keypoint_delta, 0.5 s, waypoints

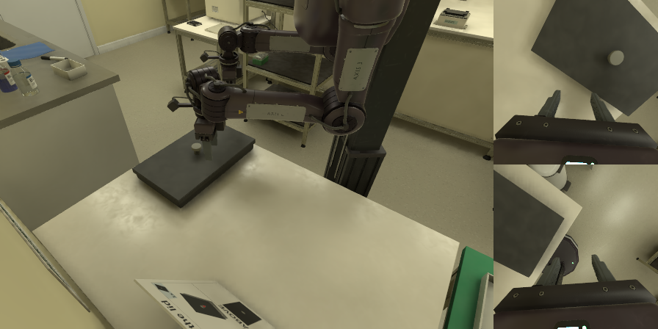R -60 534 979, 1 100 0, -2 0 100, 61. L -102 523 641, 1 100 0, 13 0 99, 58. Base. Camera 671, 0 67 74, 100 0 0

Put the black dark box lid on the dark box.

done
